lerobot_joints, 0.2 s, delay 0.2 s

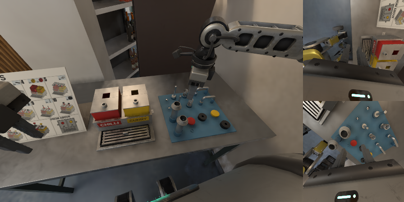R joints 97 66 -94 120 -86 91 1, 373 -266 961, -1 0 -100, 80 -60 0, 46. L joints 116 62 -95 138 -69 93 -36, 280 202 1032, 0 0 -100, 93 -38 0, 22. Torso joints 397. Base. Head -17 49. Camera 115 -22 1267, 63 -19 -75, -29 -96 0
{"right_j1.pos": 97.0, "right_j2.pos": 66.3, "right_j3.pos": -94.4, "right_j4.pos": 120.0, "right_j5.pos": -86.3, "right_j6.pos": 90.5, "right_j7.pos": 0.6, "right_grip.pos": 42, "left_j1.pos": 115.6, "left_j2.pos": 62.0, "left_j3.pos": -94.7, "left_j4.pos": 137.8, "left_j5.pos": -68.5, "left_j6.pos": 93.1, "left_j7.pos": -36.2, "left_grip.pos": 20, "t1.pos": 397.1, "forward.pos": 0.0, "left.pos": 0.0, "turn_left.pos": 0.0, "pan.pos": -17.1, "tilt.pos": 48.7}

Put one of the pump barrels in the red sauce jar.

{"right_j1.pos": 96.9, "right_j2.pos": 66.3, "right_j3.pos": -94.4, "right_j4.pos": 119.9, "right_j5.pos": -86.3, "right_j6.pos": 90.4, "right_j7.pos": 0.5, "right_grip.pos": 42, "left_j1.pos": 115.5, "left_j2.pos": 61.6, "left_j3.pos": -94.8, "left_j4.pos": 137.6, "left_j5.pos": -68.5, "left_j6.pos": 93.1, "left_j7.pos": -36.1, "left_grip.pos": 20, "t1.pos": 397.1, "forward.pos": -26.0, "left.pos": -1.7, "turn_left.pos": 7.9, "pan.pos": -17.2, "tilt.pos": 48.7}
